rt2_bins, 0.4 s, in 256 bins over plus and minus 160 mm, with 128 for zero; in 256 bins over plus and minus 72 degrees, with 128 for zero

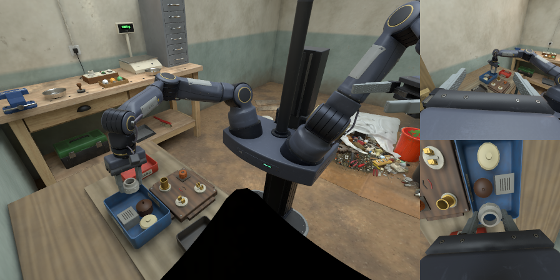R 651 -167 105, 9 1 -100, 99 -3 9, 50. L 304 326 433, 63 -77 -7, -77 -63 -7, 110. Base. Camera 816 380 591, -59 -60 -54, -71 71 -2

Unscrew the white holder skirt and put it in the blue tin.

0 138 125 120 128 137 102 161 128 128 128 128 128 128 0 128 128 128
